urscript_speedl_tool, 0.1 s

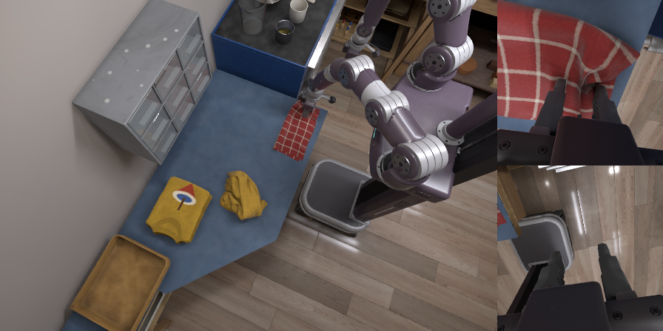R 447 1034 847, -1 100 1, 42 0 91, 44. L 285 1179 691, 0 100 -1, 42 1 91, 36. Base. Camera 1957, 0 94 33, 100 0 0

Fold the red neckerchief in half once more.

speedl(in_tool([0.000, 0.000, 0.000, 0.00, 0.00, 0.00]), a=5) # right
rq_move(136) # right
speedl(in_tool([-0.005, -0.006, -0.018, 0.00, 0.00, 0.00]), a=5) # left
rq_move(146) # left
set_base([0.000, 0.000, 0.00])
